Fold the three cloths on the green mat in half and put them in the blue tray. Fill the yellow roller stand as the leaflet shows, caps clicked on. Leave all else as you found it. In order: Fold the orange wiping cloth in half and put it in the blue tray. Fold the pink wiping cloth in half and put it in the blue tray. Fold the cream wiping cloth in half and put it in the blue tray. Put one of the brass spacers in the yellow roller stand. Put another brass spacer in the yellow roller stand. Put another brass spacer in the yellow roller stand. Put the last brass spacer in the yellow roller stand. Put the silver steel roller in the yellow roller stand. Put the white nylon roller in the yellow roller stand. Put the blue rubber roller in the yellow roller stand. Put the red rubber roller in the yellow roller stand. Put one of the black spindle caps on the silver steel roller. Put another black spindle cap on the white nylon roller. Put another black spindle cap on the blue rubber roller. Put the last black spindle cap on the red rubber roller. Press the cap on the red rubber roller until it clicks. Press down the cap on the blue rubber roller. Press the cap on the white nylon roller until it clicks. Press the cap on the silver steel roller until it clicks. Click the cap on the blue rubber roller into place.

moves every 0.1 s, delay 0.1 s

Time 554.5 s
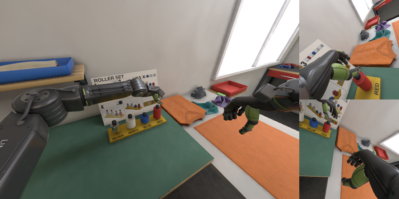C531 R576565316500600500492500600049t514515624i521579625m504579625r487580622l472581610e631556254 L512585383521595525457532416044t563445611i524382617m504390628r486402623l469414608e428543308 E500532

Lt493451463i502479485m501458476r497459480l492467482
Lt485471477i501492492r498478485l496481487
Lt492491493i499500500m500494494
Lt498506506i493521517m499520513r500507505l500500499
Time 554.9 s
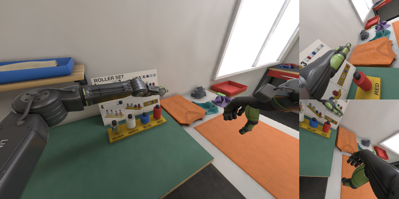C531 R576565316500600500492500600049t514515624i521579625m504579625r487580622l472581610e631556254 L512585383521595525457532416028t558397574i526359600m505349605r483361603l461382591e428543308 E500532

Lt495522513i490555528m499568519r502546518l502521511
Lt484535513i493579521m501597487r506587498l510561507
Lt472543502i498564507m502576458r507583460l515573479
Lt472536496i500535498m502535454r504547451l511551459
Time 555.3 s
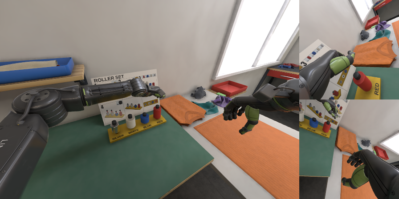C531 R576565316500600500492500600049t514515624i521579625m504579625r487580622l472581610e631556254 L512585383521595525457532416000t542431588i517436628m505448599r488449601l469445596e428543308 E500532

Lt482522495l508517467
Lt491510497m501502492r501502491l503502487
Lt495503496i500503499r500500494l501500495
L499501499t497502498i500503499l500500496
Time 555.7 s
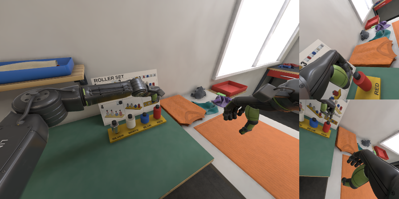C531 R576565316500600500492500600049t514515624i521579625m504579625r487580622l472581610e631556254 L512585383521595525457532416000t523454582i517448626m506456575r490461570l478462563e428543308 E500532

L499503499t498502498i501504499
L500505499r500499499
L500506500
L499507499
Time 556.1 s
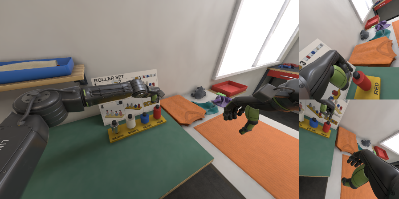C531 R576565316500600500492500600049t514515624i521579625m504579625r487580622l472581610e631556254 L512586383521595525457532416000t521456580i517452625m506456575r490460566l477462560e428544308 E500532

L499507499
L499506499
L500505499
hold
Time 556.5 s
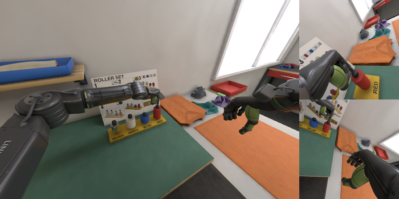C531 R576565316500600500492500600049t514515624i521579625m504579625r487580622l472581610e631556254 L512589383521595525457532416000t521456580i518452625m506456575r490459566l477462560e428545309 E500532

hold
L499500499
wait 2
L499501499
L499502499
L499503499
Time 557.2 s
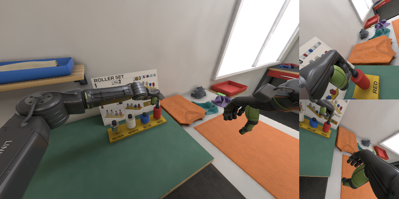C531 R576565316500600500492500600049t514515624i521579625m504579625r487580622l472581610e631556254 L512589383521595525457532416000t521456580i518452625m506456575r490459566l477462560e427545309 E500532

L498503499
L498503499
L499503499
L500503499
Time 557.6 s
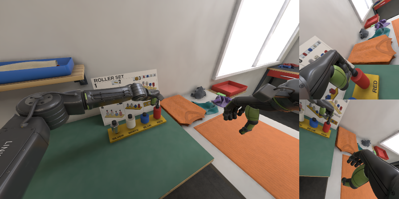C531 R576565316500600500492500600049t514515624i521579625m504579625r487580622l472581610e631556254 L512590383522594525457532416000t521456580i518452625m506456575r490459566l477462560e427546309 E500532

L500504499
L499506499
L499507499i499501500
L499508499
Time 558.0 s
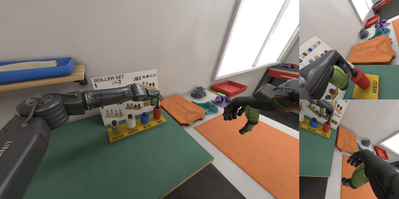C531 R576565316500600500492500600049t514515624i521579625m504579625r487580622l472581610e631556254 L512590383522594525457533416000t521456580i517451625m506456575r490459566l477462560e427546309 E500532

L499509500
L499510500i500502499
hold
L499510499i500501500
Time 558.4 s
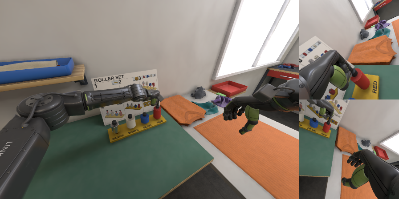C531 R576565316500600500492500600049t514515624i521579625m504579625r487580622l472581610e631556254 L512590383522594526457533416000t521456580i517451625m506456575r490459566l477462560e427547309 E500532

Li499500500
Li500501500
Li500504499
hold
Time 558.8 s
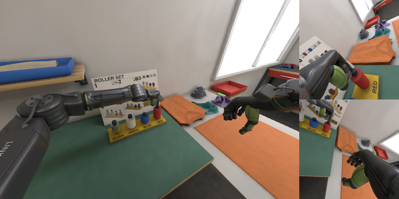C531 R576565316500600500492500600049t514515624i521579625m504579625r487580622l472581610e631556254 L512591383522594526457533416000t521456580i517450625m506456575r490459566l477462560e427547309 E500532

L499510499i500505498
L498510498
hold
L498511498i500504499
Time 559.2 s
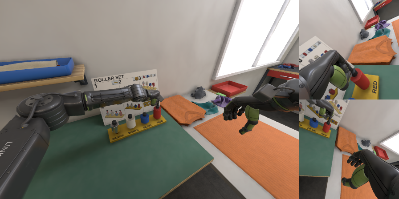C531 R576565316500600500492500600049t514515624i521579625m504579625r487580622l472581610e631556254 L512590383522594526457533416000t521456580i517451625m506456575r490459566l477462560e427547309 E500532

L498512498i500503499
L498513498i500504499
L498513499i501506498
L498513499i501508497
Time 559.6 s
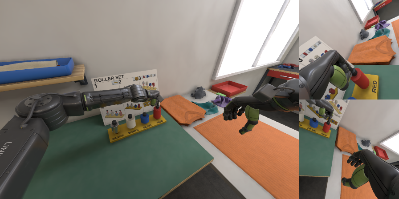C531 R576565316500600500492500600049t514515624i521579625m504579625r487580622l472581610e631556254 L512591382523594526457534416000t521456580i517449625m506456575r490459566l477462560e426547309 E500532

hold
hold
hold
Li501506498
hold
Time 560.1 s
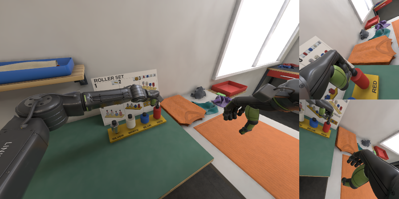C531 R576565316500600500492500600049t514515624i521579625m504579625r487580622l472581610e631556254 L512591382523594526457534416000t521456580i517451625m506456575r490459566l477462560e426547309 E500532

L498514499
L498515499i501506498
L499516499
L499517499
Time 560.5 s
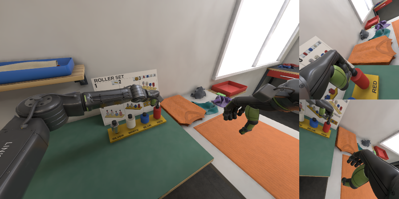C531 R576565316500600500492500600049t514515624i521579625m504579625r487580622l472581610e631556254 L512591383523594526457534416000t521456580i517451625m506456575r490459566l477462560e426547309 E500532

hold
hold
Li501507497
Li501508497
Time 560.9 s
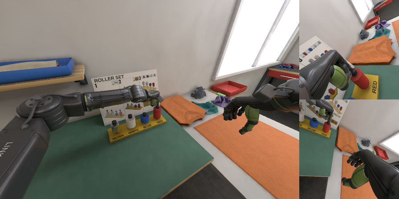C531 R576565316500600500492500600049t514515624i521579625m504579625r487580622l472581610e631556254 L512591383523594527457534416000t521456580i517450625m506456575r490459566l477462560e426547309 E500532

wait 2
L498515499
L498513499i501509497
L498510499
L499507499i502510496
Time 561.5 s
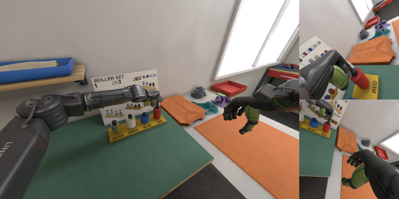C531 R576565316500600500492500600049t514515624i521579625m504579625r487580622l472581610e631556254 L512591383523594526457534416000t521456580i517451625m506456575r490459566l477462560e426547309 E500532

L499503499i502510496e503494500
L498500499e501493499
L498496498i501508497
L498492499i501505498
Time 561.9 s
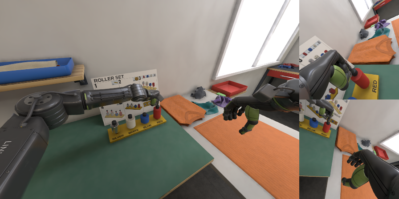C531 R576565316500600500492500600049t514515624i521579625m504579625r487580622l472581610e631556253 L512590382522594525457532416000t521456580i519459622m506456575r490459566l477462560e427545308 E500532

L498492499i500499501
L498495499i499494502
L499497499i499496502
Li499498501
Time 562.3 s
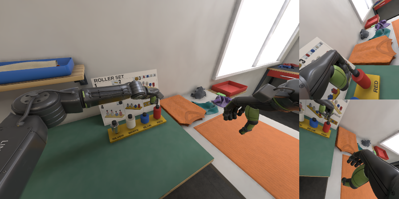C531 R576565316500600500492500600049t514515624i521579625m504579625r487580622l472581610e631556253 L511587382521595525457532416000t521457580i518455624m506456575r490459566l477462560e426544308 E500532

L499500499i499498501
Li499498501
L498500498
L492500495500499500500
L485501492500497500500
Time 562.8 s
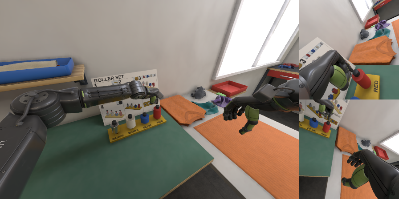C531 R576565316500600500492500600049t514515624i521579625m504579625r487580622l472581610e631556253 L510587381521595525457532415000t521456580i517453624m506456575r490459566l477462560e425543308 E500532

L479502489500495500500
L475503486500494500500
L473505485500493500500
L473509486500494500500e476502490
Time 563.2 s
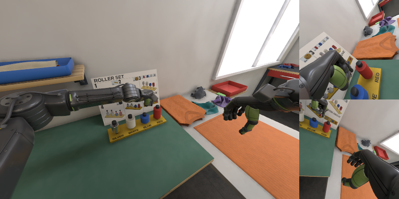C531 R576565316500600500492500600049t514515624i521579625m504579625r487580622l472581610e631556253 L499588376519594527465532412000t521456580i517453624m506456575r490459566l477462560e415544304 E500532

L478513488500495500500e483504493
L485515491500496500500e488505495
L491515495500497500500e494507498
L495513497
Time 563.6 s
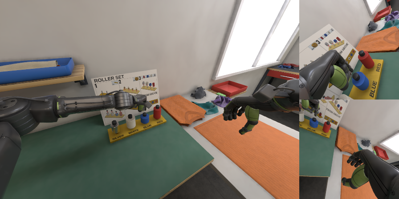C531 R576565316500600500493500600049t514515624i521579625m504579625r487580622l472581610e631556254 L492594373517594529471533410000t521456580i517453624m506456575r490459566l477462560e409546302 E500532

L498509498499499500500
L499506499
hold
hold
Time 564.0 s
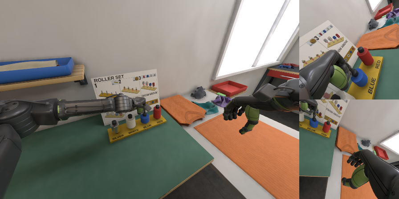C531 R576564316500600500493500600049t514515624i521579625m504579625r487580622l472581610e631556254 L492597372517595528472532409000t521456580i517453624m506456575r490459566l477462560e409548302 E500532

hold
L500501500
L500502501
L500503500
L500503500
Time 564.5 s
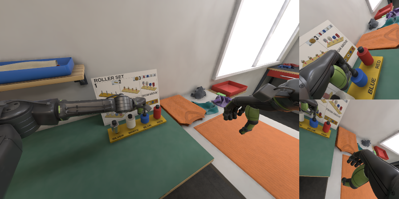C531 R576565316500600500492500600049t514515624i521579625m504579625r487580622l472581610e631556254 L492597373517595528472532409000t521456580i517453624m506456575r490459566l477462560e409548302 E500532

L500504499
L500504499
L499504499
L499506499
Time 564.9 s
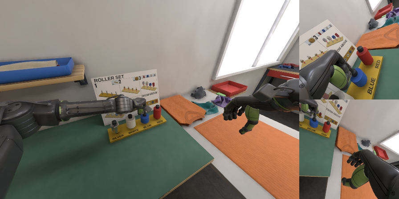C531 R576564316500600500492500600049t514515624i521579625m504579625r487580622l472581610e631556254 L492598373517594528472532410000t521456580i517453624m506456575r490459566l477462560e409549303 E500532

L499507498
L499509498i500498501
L499510499
L499511499
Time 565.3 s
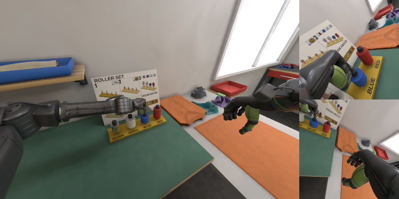C531 R576564316500600500492500600049t514515624i521579625m504579625r487580622l472581610e631556254 L492598373517594529472533410000t521456580i517451625m506456575r490459566l477462560e409549303 E500532

L499512499
L499513499i500501500
L499514499i500502499
L499515499
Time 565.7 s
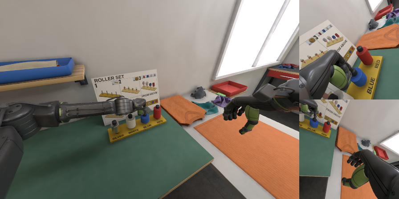C531 R576564316500600500492500600049t514515624i521579625m504579625r487580622l472581610e631556254 L492598373518594530472534410000t521456580i517451625m506456575r490459566l477462560e409550303 E500532

hold
L498516499i500499500
hold
hold
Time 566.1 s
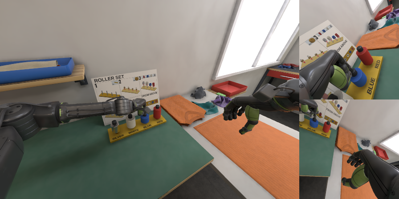C531 R576564316500600500492500600049t514515624i521579625m504579625r487580622l472581610e631556254 L492598373518594530472534410000t521456580i517452625m506456575r490459566l477462560e409550303 E500532

hold
L499514498
L499512498
L499508499
L499503499
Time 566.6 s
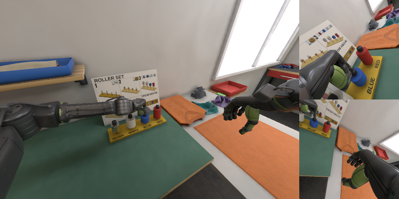C531 R576564316500600500493500600049t514515624i521579625m504579625r487580622l472581610e631556254 L492598373518594529472533410000t521456580i517451625m506456575r490459566l477462560e409550303 E500532

L498496499
L497489498
L495482498i499499500e496487496
L493481496i500498501e495485495
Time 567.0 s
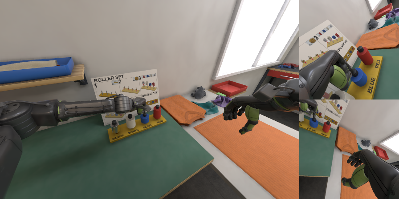C531 R576564316500600500492500600049t514515624i521579625m504579625r487580622l472581610e631556254 L491595372517595528472532410000t521456580i518454624m506456575r490459566l477462560e408547301 E500532

L485484492500498500500i500498501e488488491
L477488488500496500500i500498501
L471491487500495500500
L470495486500495500500
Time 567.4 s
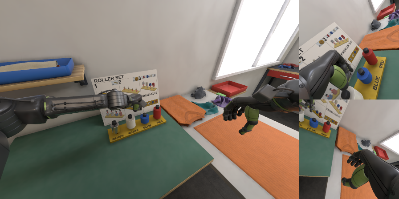C531 R576565316500600500492500600049t514515624i521579625m504579625r487580622l472581610e631556253 L484589368516594529475532409000t521456580i518452625m506456575r490459566l477462560e401544296 E500532

L473500486500495500500
L478504488500495500500
L486508492500496500500
L493509496
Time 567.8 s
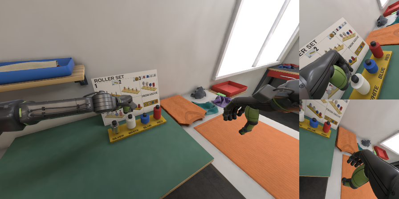C531 R576565316500600500492500600049t514515624i521579625m504579625r487580622l472581610e632556253 L473589363514594530483532407000t521456580i518452625m506456575r490459566l477462560e393545291 E500532

L497508498
L498507499e501499500
hold
hold
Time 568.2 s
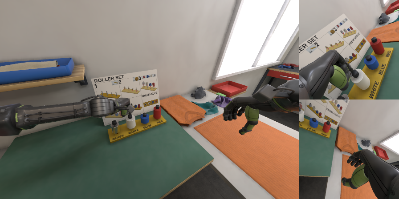C531 R576565316500600500493500600049t514515624i521579625m504579625r487580622l472581610e632556253 L472592363513594530483532407000t521456580i518452625m506456575r490459566l477462560e393546290 E500532

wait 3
L500501499
L501502499
L501503499
L500504499
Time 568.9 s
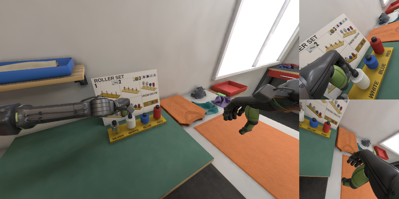C531 R576565316500600500492500600049t514515624i521579625m504579625r487580622l472581610e632556254 L472592363514594530483532407000t521456580i518452625m506456575r490459566l477462560e393546291 E500532

L500504499
L500504499
L500505499
L499506498
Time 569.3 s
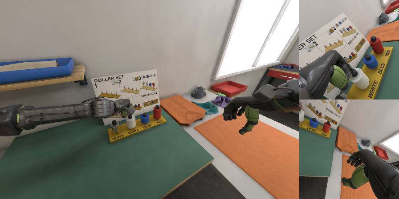C531 R576565316500600500492500600049t514515624i521579625m504579625r487580622l472581610e632556254 L472593363514594530483532407000t521456580i518452625m506456575r490459566l477462560e393546291 E500532

L499507498
L499508499
L499509499i500502499
L499510499
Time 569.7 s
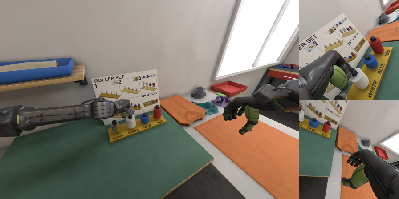C531 R576565316500600500492500600049t514515624i521579625m504579625r487580622l472581610e631556254 L472593362514594531483533407000t521456580i517450625m506456575r490459566l477462560e393547291 E500532

L499511498i500503499
L499512498i500504499
L498513499498500501500i500505498
L498514499
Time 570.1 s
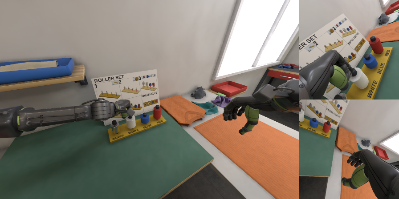C531 R576565316500600500492500600049t514515624i521579625m504579625r487580622l472581610e631556254 L472594362514594532483534407000t521456580i517449626m506456575r490459566l477462560e393548291 E500532

L498515499
L498516499i500504499
Li501506498
hold
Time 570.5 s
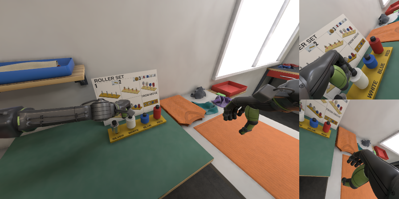C531 R576565316500600500492500600049t514515624i521579625m504579625r487580622l472581610e631556254 L472594363514594532483535408000t521456580i517449626m506456575r490459566l477462560e393548291 E500532

Li501507498
hold
Li501507498
Li501509497
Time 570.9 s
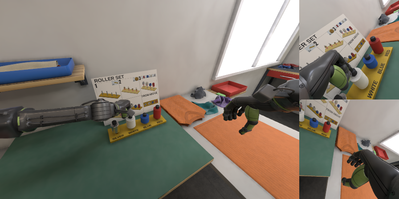C531 R576565316500600500492500600049t514515624i521579625m504579625r487580622l472581610e631556254 L472594363514594532483535408000t521456580i517449625m506456575r490459566l477462560e393548291 E500532

Li501510497
L498516498
L499517497i502510496
L499518497
hold
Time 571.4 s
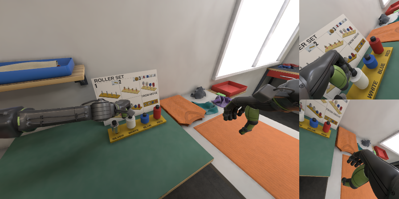C531 R576565316500600500492500600049t514515624i521579625m504579625r487580622l472581610e631556254 L472594363514593533483535408000t521456580i517449625m506456575r490459566l477462560e393548291 E500532

L499519497
hold
hold
L499517498
L499514498
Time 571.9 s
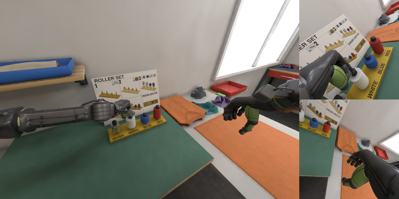C531 R576565316500600500492500600049t514515624i521579625m504579625r487580622l472581610e631556254 L472594363514593533483535408000t521456580i517449626m506456575r490459566l477462560e393548291 E500532

L499511498
L499507498i502512495
L499502498
L498498497i502515494
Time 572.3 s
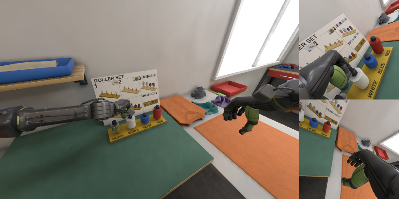C531 R576565316500600500492500600049t514515624i521579625m504579625r487580622l472581610e631556253 L472593362513594531483533407000t521456580i518453624m506456575r490459566l477462560e393547291 E500532

L496493497
L493488497i500502499
L487491493500499500500i499495502e492493490
L481497490500498500500
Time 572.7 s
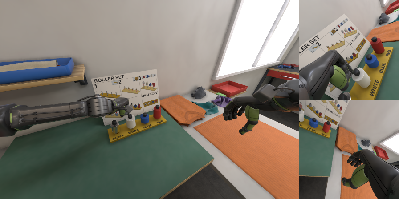C531 R576565316500600500492500600049t514515624i521579625m504579625r487580622l472581610e631556254 L469589360513594530483532407000t521456580i519460621m506456575r490459566l477462560e390545288 E500532

L472501487500496500500i498492503
L466503485500494500500i499496502
L470503486500495500500
L479505490500497500500i500499500
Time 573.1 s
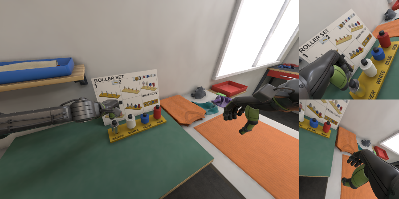C531 R576565316500600500492500600049t514515624i521579625m504579625r487580622l472581610e632556254 L456590355511594531490532406000t521456580i517453624m506456575r490459566l477462560e382547278 E500532

L487508494500498500500i500499500
L492510496500498500500
L496510497
L498507498
